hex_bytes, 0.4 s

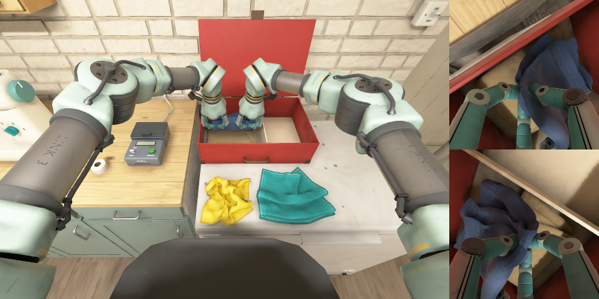R 89 500 576, -4 97 24, -1 24 -97, 7, tips 0 -13 144, 10 4 142, -8 7 142. L -34 498 575, 4 97 25, 0 -25 97, 9, tips 0 14 144, 10 -5 143, -10 -6 142. Base. Head 0 48. Camera 602, 0 75 66, 100 0 0

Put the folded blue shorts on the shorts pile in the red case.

7FD8A084B75581B802EE98008008008008008008127F57FA8037598558C08017FBEEE80080080080080080080D804804800800800800800
